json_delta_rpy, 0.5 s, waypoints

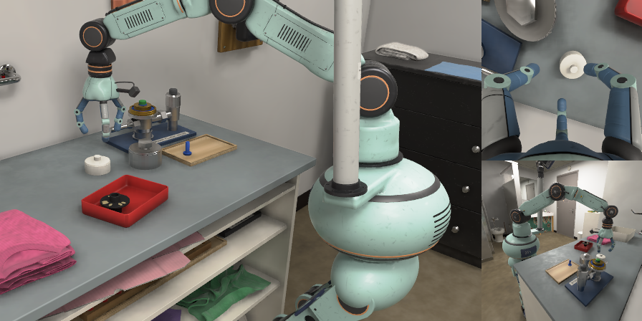R 557 316 104, -1 0 -100, 1 100 0, 79, tips 0 -47 147, 41 23 146, -42 24 146. Base. Camera -522 1158 607, 55 -74 -39, -79 -61 7

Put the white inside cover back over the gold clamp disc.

{"arm": {"position": {"x": -8.0, "y": 25.8, "z": -35.8}, "rotation": {"roll": 0.3, "pitch": 0.0, "yaw": 0.0}, "grip": 0.55, "thumb": {"thumb_x": 0.0, "thumb_y": -0.2, "thumb_z": 0.0}, "index": {"index_x": -0.1, "index_y": -0.2, "index_z": -0.1}, "middle": {"middle_x": 1.0, "middle_y": -1.0, "middle_z": 0.0}}, "base": {"forward": -0.1, "left": 0.0, "turn_left": 0.0}}
